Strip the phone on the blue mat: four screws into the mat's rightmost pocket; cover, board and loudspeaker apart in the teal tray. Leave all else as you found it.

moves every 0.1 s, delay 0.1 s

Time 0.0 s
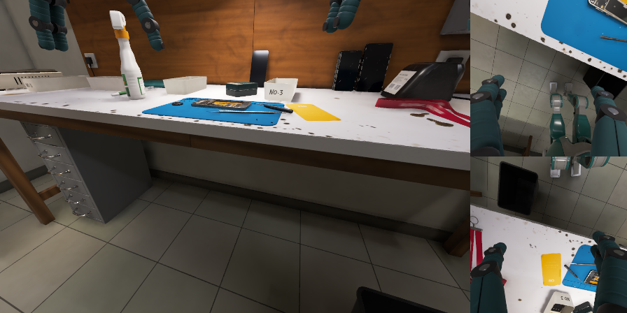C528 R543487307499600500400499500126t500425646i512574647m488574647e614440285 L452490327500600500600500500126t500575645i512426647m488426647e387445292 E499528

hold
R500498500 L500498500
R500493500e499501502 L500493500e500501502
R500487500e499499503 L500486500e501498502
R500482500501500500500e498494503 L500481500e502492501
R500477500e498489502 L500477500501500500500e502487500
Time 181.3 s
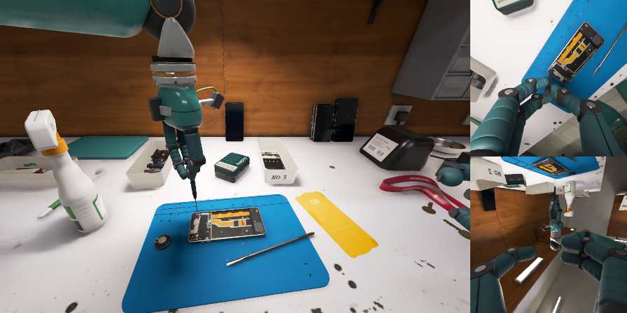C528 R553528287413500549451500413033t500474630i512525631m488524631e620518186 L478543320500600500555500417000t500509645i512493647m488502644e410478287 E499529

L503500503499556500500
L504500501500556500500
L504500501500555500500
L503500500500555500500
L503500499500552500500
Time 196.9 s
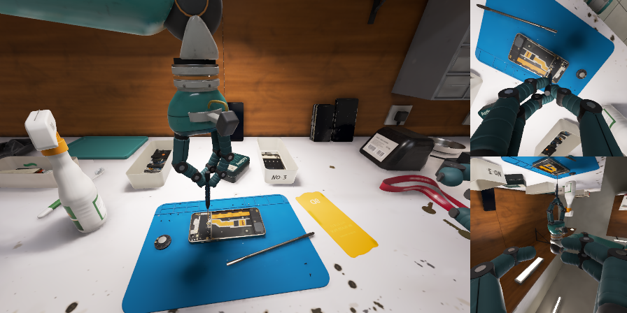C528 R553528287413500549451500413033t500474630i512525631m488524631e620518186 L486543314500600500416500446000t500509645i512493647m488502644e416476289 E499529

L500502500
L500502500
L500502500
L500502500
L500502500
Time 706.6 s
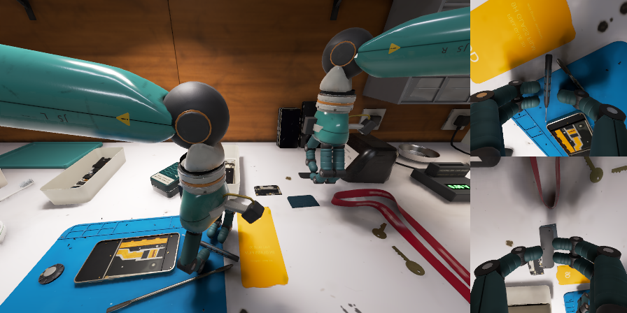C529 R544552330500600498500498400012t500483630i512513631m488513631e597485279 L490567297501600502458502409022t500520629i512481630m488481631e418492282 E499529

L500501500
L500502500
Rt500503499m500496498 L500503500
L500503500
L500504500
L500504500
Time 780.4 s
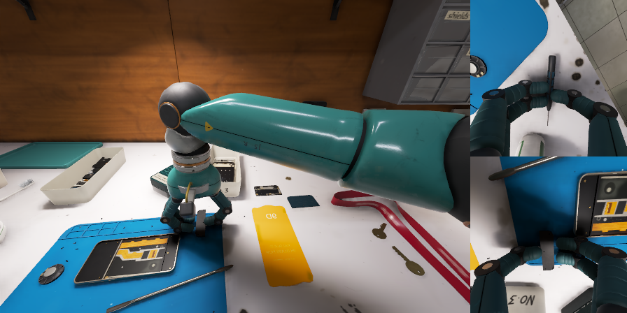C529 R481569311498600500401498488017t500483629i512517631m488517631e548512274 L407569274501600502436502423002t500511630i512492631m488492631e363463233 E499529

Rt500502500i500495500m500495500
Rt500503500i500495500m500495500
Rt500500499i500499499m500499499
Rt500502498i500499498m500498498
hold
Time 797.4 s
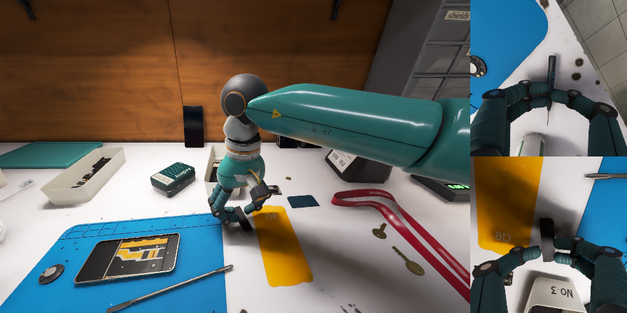C529 R502566315498600499406497465016t500481630i512514631m488514631e566510276 L407568274501600502436502423002t500511630i512492631m488492631e363463233 E499529

hold
hold
hold
R497499500500501500500
R485495500500504500500
R472490501501508500500
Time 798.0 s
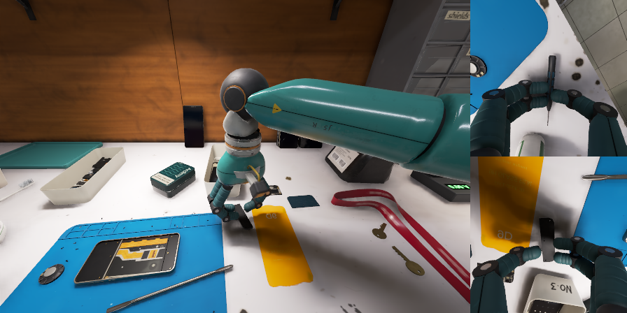C529 R501565315498600499406497465016t500481630i512514631m488514631e566510276 L407569274501600502436502423002t500511630i512492631m488492631e363463233 E499529

R461490501501510500500
R456493501500511500500t500503498
R459498501500511500500
R466501501501510500500
R480502500501506500500m500497498
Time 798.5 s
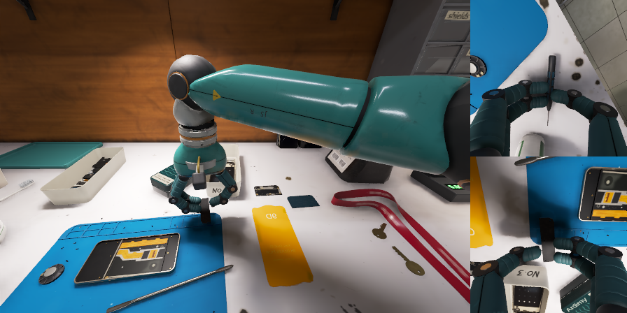C529 R482561316498600499402498482016t500481630i512514631m488514631e547506278 L407569274501600502436502423002t500511630i512492631m488492631e363463233 E499529

hold
hold
hold
hold
hold
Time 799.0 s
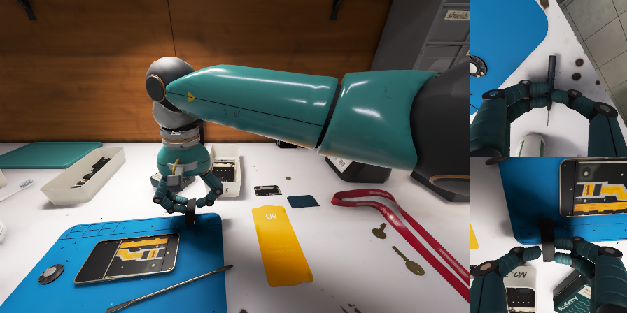C529 R477562316498600500401498488016t500481630i512514631m488514631e542505278 L407569274501600502436502423002t500511630i512492631m488492631e363463233 E499529

hold
hold
hold
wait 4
Rt500503499
hold
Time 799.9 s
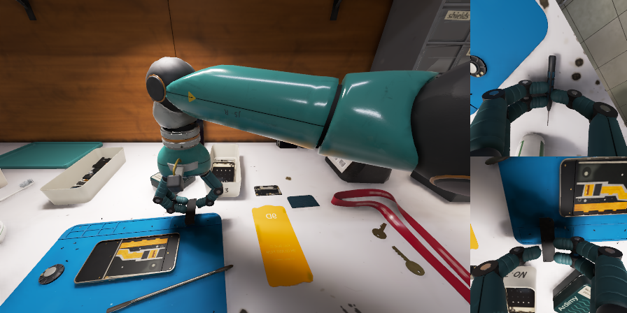C529 R477562316498600500401498488016t500481630i512514631m488514631e542505278 L407569274501600502436502423002t500511630i512492631m488492631e363463233 E499529

hold
hold
hold
hold
hold
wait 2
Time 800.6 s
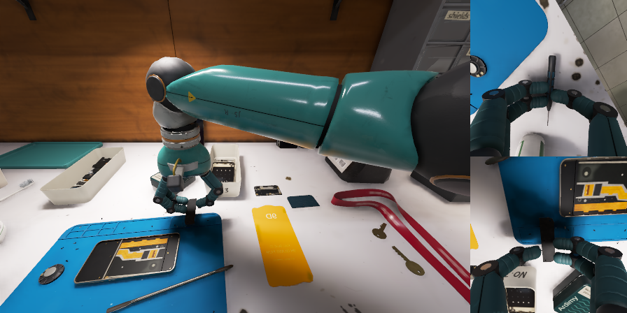C529 R477562316498600500401498488016t500481630i512514631m488514631e542505278 L407569274501600502436502423002t500511630i512492631m488492631e363463233 E499529

hold
hold
hold
hold
Rm500497499
hold
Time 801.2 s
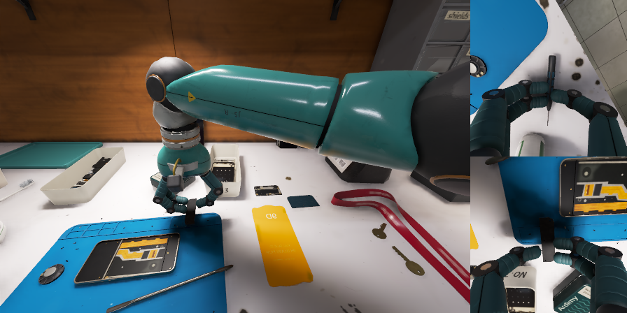C529 R477562316498600500401498488016t500481630i512514631m488514631e542505278 L407569274501600502436502423002t500511630i512492631m488492631e363463233 E499529

hold
Rt500503498
hold
hold
hold
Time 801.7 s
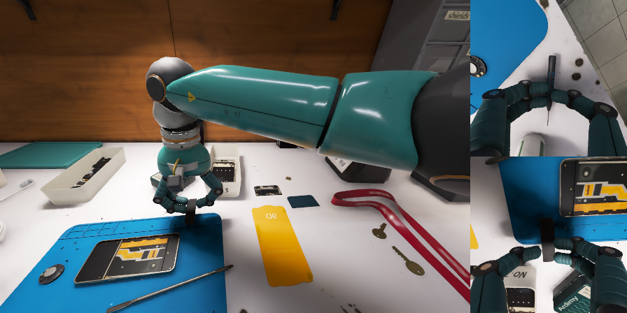C529 R477562316498600500401498488016t500481630i512514631m488514631e542505278 L407569274501600502436502423002t500511630i512492631m488492631e363463233 E499529

hold
hold
hold
hold
R504506499
R507511498
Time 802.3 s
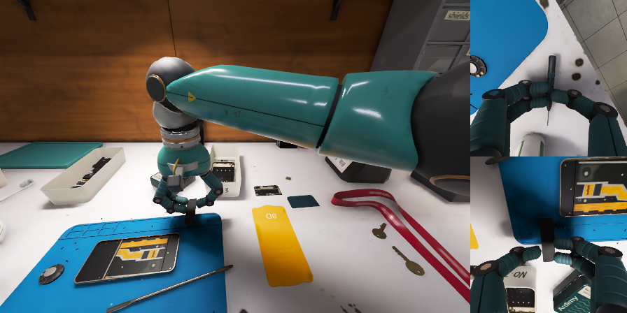C529 R477562316498600500401498488016t500481630i512514631m488514631e542505278 L407569274501600502436502423002t500511630i512492631m488492631e363463233 E499529

R509514497
R509513497
R506509498
R502505499
R500503500
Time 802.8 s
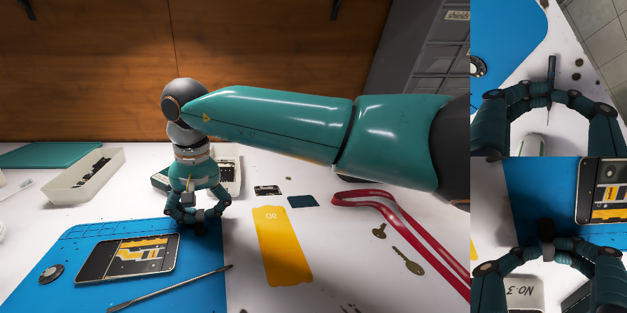C529 R481568315498600500401498488016t500481630i512514631m488514631e546509276 L407569274501600502436502423002t500511630i512492631m488492631e363463233 E499529

R500503500
hold
hold
Rm500497498
hold
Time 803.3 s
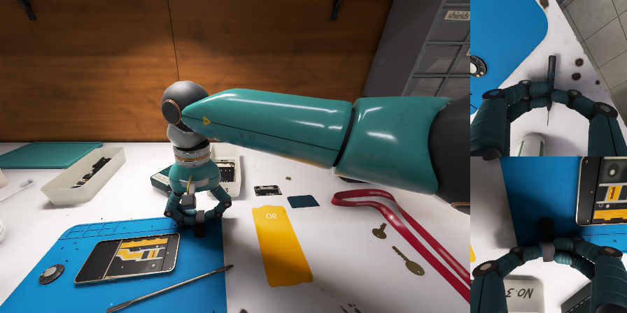C529 R481569315498600500401498488016t500481630i512514631m488514631e546509276 L407569274501600502436502423002t500511630i512492631m488492631e363463233 E499529

hold
Rt500503499i500499500
hold
Rt500502499
hold
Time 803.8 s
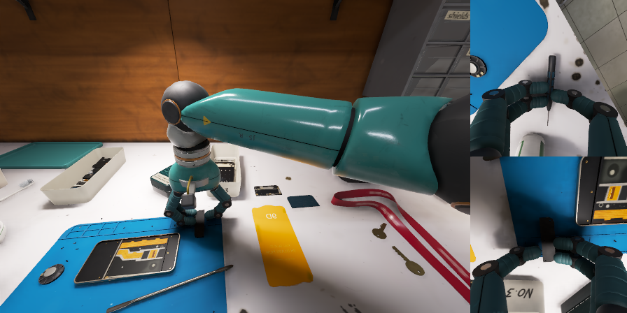C529 R481569315498600500401498488016t500481630i512514631m488514631e546509276 L407569274501600502436502423002t500511630i512492631m488492631e363463233 E499529

Rm500498499
hold
hold
hold
hold
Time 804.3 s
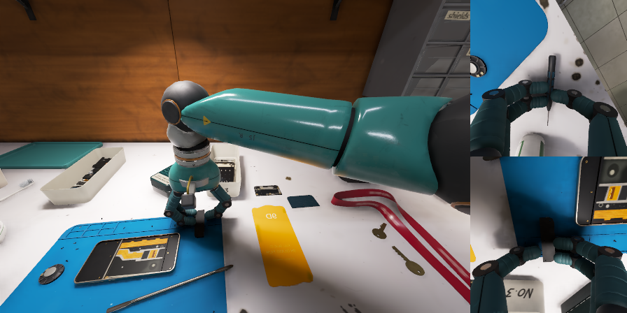C529 R481569315498600500401498488016t500481630i512514631m488514631e546509276 L407569274501600502436502423002t500511630i512492631m488492631e363463233 E499529

Lm500505497
hold
hold
hold
hold
hold
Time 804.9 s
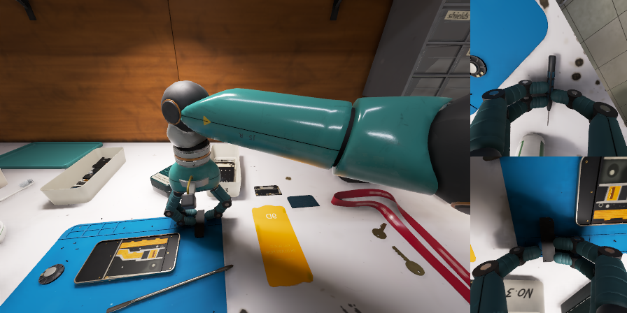C529 R481569315498600500401498488016t500481630i512514631m488514631e546509276 L407569274501600502436502423002t500512630i512492631m488492631e363463233 E499529

hold
hold
hold
hold
hold
hold
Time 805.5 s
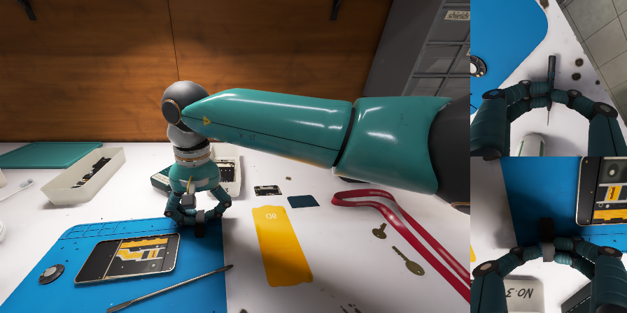C529 R481569315498600500401498488016t500481630i512514631m488514631e546509276 L407569274501600502436502423002t500512630i512492631m488492631e363463233 E499529

hold
hold
hold
hold
hold
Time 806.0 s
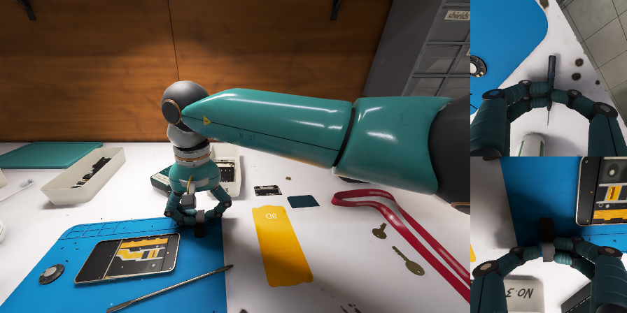C529 R481569315498600500401498488016t500481630i512514631m488514631e546509276 L407569274501600502436502423002t500512630i512492631m488492631e363463233 E499529

hold
hold
hold
hold
hold
hold
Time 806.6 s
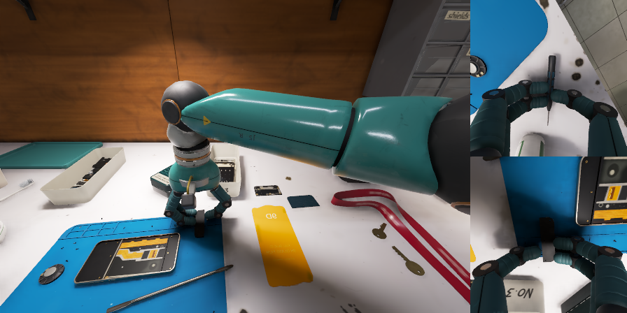C529 R481569315498600500401498488016t500481630i512514631m488514631e546509276 L407569274501600502436502423002t500512630i512492631m488492631e363463233 E499529

hold
hold
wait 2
Ri500499499
hold
hold
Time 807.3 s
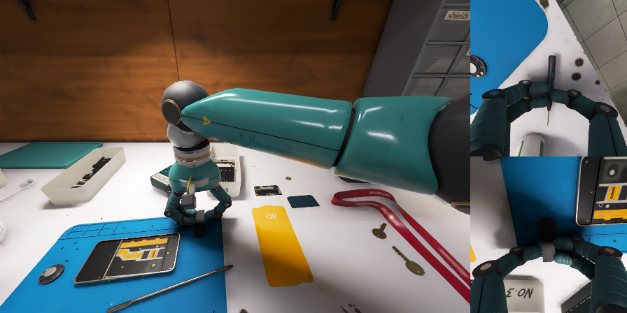C529 R481569315498600500401498488016t500481630i512514631m488514631e546509276 L407569274501600502436502423002t500512630i512492631m488492631e363463233 E499529

hold
hold
Rt500501500m500499500
Rt500499500i500501500m500501500
Rt500498500i500502500m500502500
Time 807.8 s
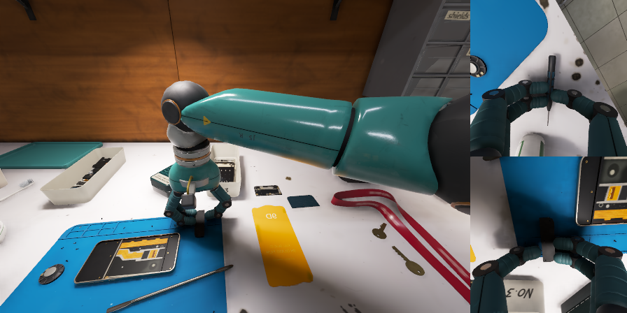C529 R481569315498600500401498488016t500481630i512514631m488514631e546509276 L407569274501600502436502423002t500512630i512492631m488492631e363463233 E499529

hold
Rt500501500i500502500m500503500
hold
R500499500
R500498500i500501500
R500497500t500496500i500505500m500504500
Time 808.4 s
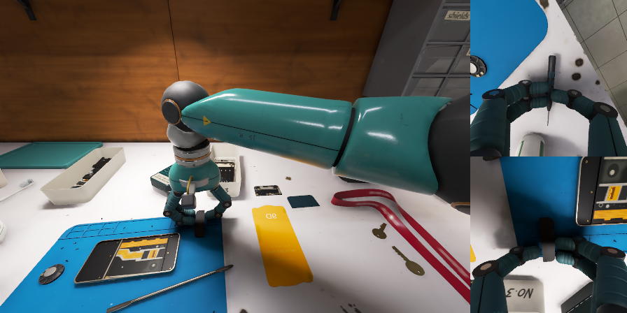C529 R481569315498600500401498488019t500481630i512517631m488517631e546509276 L407569274501600502436502423002t500512630i512492631m488492631e363463233 E499529

hold
hold
hold
hold
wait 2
R499500496
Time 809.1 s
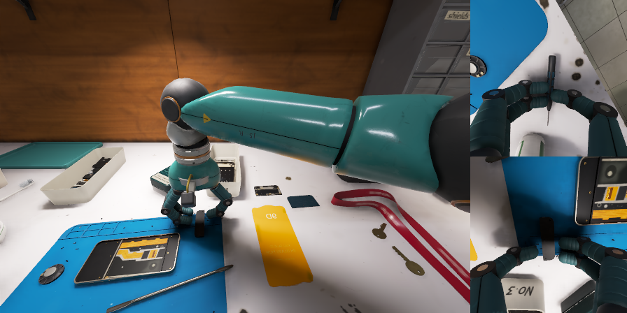C529 R481568315498600500401498488027t500477630i512521631m488521631e546509276 L407569274501600502436502423002t500512630i512492631m488492631e363463233 E499529

R499500493
R500501491
R501501492
R500501495499500500500
R500502498
